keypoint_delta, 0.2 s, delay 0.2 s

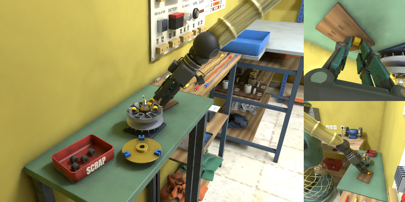R 33 394 804, -59 80 9, -15 0 -99, 23. Camera 1294, 0 46 89, 100 1 0

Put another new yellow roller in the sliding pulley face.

R495506500500501500500501500
